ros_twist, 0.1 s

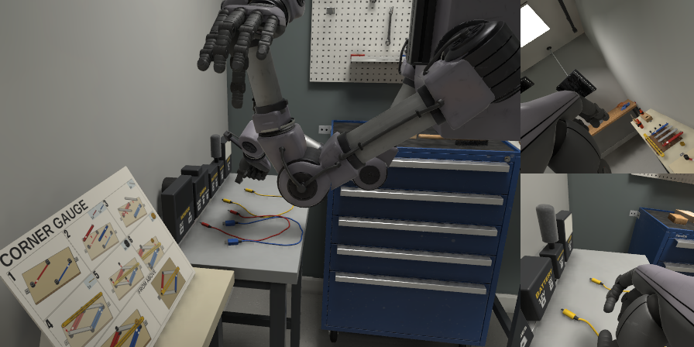R 538 -288 107, 44 -11 -89, -32 -95 -3, 11, tips 15 28 108, 22 64 109, 5 44 74, -11 40 66, -27 38 59. L 408 407 497, 12 51 -85, -6 -85 -52, 96, tips 15 12 123, 26 -105 124, 5 -106 125, -16 -106 122, -40 -102 103. Base. Camera 269 967 571, 16 -93 -32, -99 -17 0

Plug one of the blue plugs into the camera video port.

right_twist: {linear: {x: 0.000, y: 0.000, z: 0.000}, angular: {x: 0.00, y: 0.00, z: 0.00}}
right_gripper: {position: 0.011}
right_thumb: {thumb_x: 0.000, thumb_y: 0.000, thumb_z: 0.000}
right_index: {index_x: 0.000, index_y: 0.000, index_z: 0.000}
right_middle: {middle_x: 0.000, middle_y: 0.000, middle_z: 0.000}
right_ring: {ring_x: 0.000, ring_y: 0.000, ring_z: 0.000}
right_little: {little_x: 0.000, little_y: 0.000, little_z: 0.000}
left_twist: {linear: {x: 0.000, y: 0.000, z: 0.000}, angular: {x: 0.00, y: 0.00, z: 0.00}}
left_gripper: {position: 0.096}
left_thumb: {thumb_x: 0.000, thumb_y: 0.000, thumb_z: 0.000}
left_index: {index_x: 0.000, index_y: 0.000, index_z: 0.000}
left_middle: {middle_x: 0.000, middle_y: 0.000, middle_z: 0.000}
left_ring: {ring_x: 0.000, ring_y: 0.000, ring_z: 0.000}
left_little: {little_x: 0.000, little_y: 0.000, little_z: 0.000}
cmd_vel: {linear: {x: 0.097, y: 0.193}, angular: {z: 0.00}}
